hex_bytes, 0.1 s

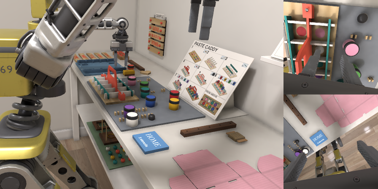R 146 80 648, 0 100 0, 4 0 -100, 110. L -93 356 1320, -1 100 -1, 96 1 27, 43. Base. Camera 487, 2 37 93, 100 -6 0

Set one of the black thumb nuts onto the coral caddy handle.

8008008008008008000008D689A88A7F97F386C97A800800800
